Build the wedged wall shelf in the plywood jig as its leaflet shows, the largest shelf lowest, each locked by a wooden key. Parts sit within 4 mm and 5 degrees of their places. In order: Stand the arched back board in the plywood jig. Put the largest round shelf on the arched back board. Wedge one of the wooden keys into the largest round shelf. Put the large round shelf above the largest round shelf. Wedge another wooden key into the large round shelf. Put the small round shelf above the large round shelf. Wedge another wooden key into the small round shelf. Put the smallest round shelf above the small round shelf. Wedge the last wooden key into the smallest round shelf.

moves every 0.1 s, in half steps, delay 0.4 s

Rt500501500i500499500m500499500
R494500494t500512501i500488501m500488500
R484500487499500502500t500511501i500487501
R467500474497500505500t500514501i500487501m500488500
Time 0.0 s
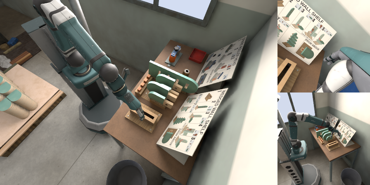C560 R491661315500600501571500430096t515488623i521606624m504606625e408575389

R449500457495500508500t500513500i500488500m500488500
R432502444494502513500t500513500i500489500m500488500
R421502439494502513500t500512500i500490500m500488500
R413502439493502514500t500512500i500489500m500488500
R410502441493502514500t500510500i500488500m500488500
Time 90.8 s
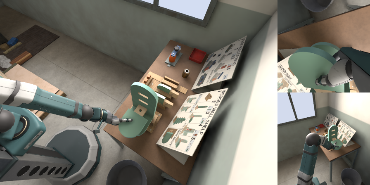C560 R485684308600501500499599512012t513535626i521561628m502563628e375588303

R516500530
R514498523501496498500
R511498519
R507498512500498500500
hold
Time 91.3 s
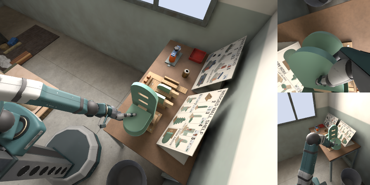C560 R490684316600501505499599512012t513535626i521561628m502563628e378590305

hold
R501500503t498504498i499488496m501490496
R501502503t499501499i500496499m500497499
Rt500499500i500502500m500501500
R498502503t501500500i500506501m500505501
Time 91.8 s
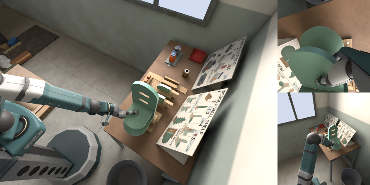C560 R492684318600501506499599512012t513535626i521561628m502563628e379591306

R498504503t501498500i499507500m500507500
R494504506t501488499i499514498m501513498
R477502514500496500500t502488498
R459500523500494500500t502491498i500507498m502504498
R439500534500492500500t501497499i501500499
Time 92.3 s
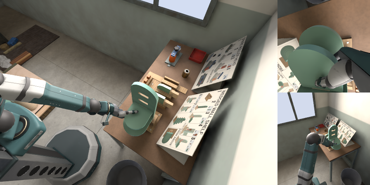C560 R492684318600500506499599512018t513532626i521564628m502565628e379591306

R429500542500490500500m501497499
R423498538505494503500t500501500i500498500
R423496526510500507500m500499500
R433492504517510511500i500499500m500499500
R447490487521520516500
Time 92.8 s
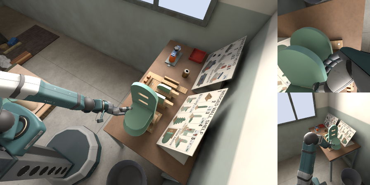C560 R480685325599500512498599512038t515520625i521574626m504574625e373587308

R454490475524524518500
R456490472524526518500
R458488470525528516500
R459488471525528516500
R459488471522528517500
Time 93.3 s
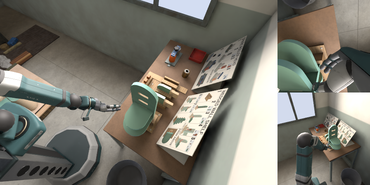C560 R465683326600508504491596525037t515521625i521572626m504573625e363582307

R459488471522528517500
R459488471521530516500
R459490471522530514500
R461490472522532514500
R462490470521532516500
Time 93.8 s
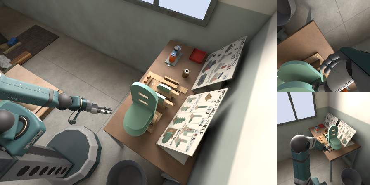C560 R452680317595526481487585550036t515521625i521572626m504573625e348576303

R462488470519532515500
R464488472518532512500
R464488472518532512500
R465490473517532514500
R470492476514528512500
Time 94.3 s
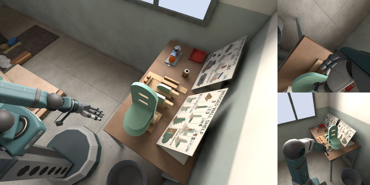C560 R442679310584541464492574567036t515521625i521572626m504573625e339575300

R477494480511522509500
R489496488507512504500
hold
R501500498
R501500498500500500500
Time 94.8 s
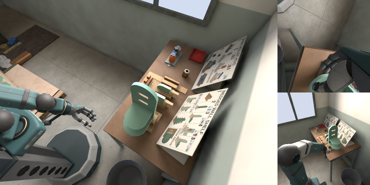C560 R432676303566556450506562578036t515521625i521572626m504573625e329574298

hold
R500500500t500497500i499505501m500496498
Rt500487502i498516502m500483487
Rt500475500i496526500m501475471
Rt500471498i495527497m502476456
Rt501478497i496518496m502487466
Rm501496482
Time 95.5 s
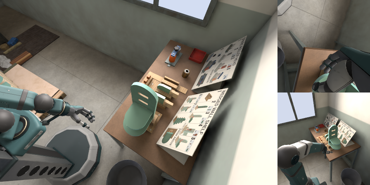C560 R432676302565557449507561579038t515520625i521575626m504570624e328574298

Rt500496499m500499494
Rm500500495
hold
hold
hold
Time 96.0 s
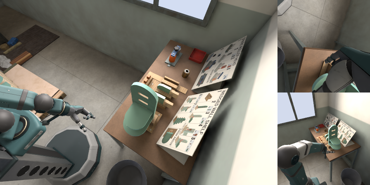C560 R432676302565557449507561579070t515489623i516605624m506543579e328574298

B501500500
B505500500
B510500500
B517500499
B523500499
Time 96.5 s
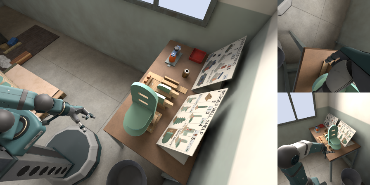C560 R432676302565557449507561579072t515488623i515606624m506543574e328574298

B529500499
B534500499
B539500498
B545500498
B550500498
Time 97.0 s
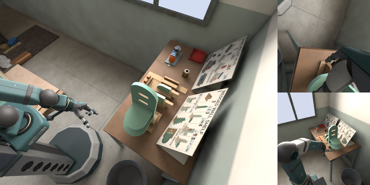C560 R437676310565557449507561579072t515488623i515606624m506543574e333574307

B554500498
B558500498
B562500498
B566500498
B569500497
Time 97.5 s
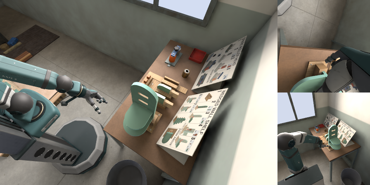C560 R448676327564557449508561579072t515488623i515606624m506543574e343574322

B572500497
B574500497
B575500497
B576500497
B577500497
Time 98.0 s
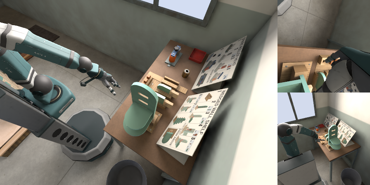C560 R467676358564557448508561578072t515488623i515606624m506543574e364574356

B577500497
B577500497
B576500497
B575500497
B573500497
